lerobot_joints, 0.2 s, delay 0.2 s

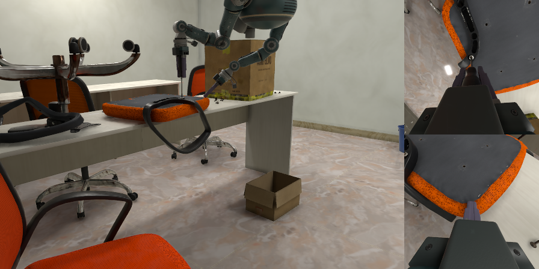R joints 6 -12 -43 56 1 -24 -8, 305 131 832, 46 53 -71, 76 -65 0, 0. L joints 32 -16 61 112 -38 -111 17, 242 349 962, 0 -1 -100, 100 -5 0, 30. Torso joints 705. Camera -1031 1351 1075, 72 -64 -25, -67 -74 -1
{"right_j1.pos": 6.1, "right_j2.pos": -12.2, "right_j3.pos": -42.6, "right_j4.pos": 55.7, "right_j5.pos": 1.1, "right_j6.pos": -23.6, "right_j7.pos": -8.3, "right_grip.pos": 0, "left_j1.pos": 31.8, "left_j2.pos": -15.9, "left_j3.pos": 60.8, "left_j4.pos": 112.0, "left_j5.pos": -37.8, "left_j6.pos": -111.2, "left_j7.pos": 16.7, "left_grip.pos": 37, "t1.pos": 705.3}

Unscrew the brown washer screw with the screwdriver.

{"right_j1.pos": 7.5, "right_j2.pos": -13.5, "right_j3.pos": -42.1, "right_j4.pos": 51.3, "right_j5.pos": 0.6, "right_j6.pos": -22.2, "right_j7.pos": -8.1, "right_grip.pos": 0, "left_j1.pos": 34.0, "left_j2.pos": -17.0, "left_j3.pos": 62.9, "left_j4.pos": 112.0, "left_j5.pos": -40.2, "left_j6.pos": -109.1, "left_j7.pos": 71.8, "left_grip.pos": 0, "t1.pos": 703.5}
